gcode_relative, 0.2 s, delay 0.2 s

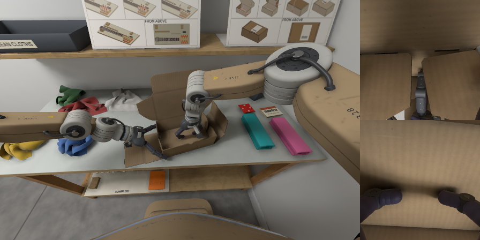R 437 -62 803, 8 4 -100, -29 96 1, 40, tips 0 -28 131, 0 29 131. L 401 65 829, 17 -75 -64, 98 22 0, 126, tips 0 83 141, 0 -85 140. Base. Head -3 49. Camera 105 -2 1308, 66 -3 -75, -5 -100 0

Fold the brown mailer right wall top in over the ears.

T1 G91 G1 X0.4 Y0.5 Z-1.0 A-0.1 B0.0 C-3.3 S48.8
T1 M100 (index) 0.0 -1.2 -0.4
T2 G91 G1 X7.5 Y1.7 Z-0.1 A0.1 B0.0 C-3.1 S126.1
T2 M100 (thumb) 0.0 1.1 -0.7
T2 M100 (index) 0.0 -3.6 -1.0
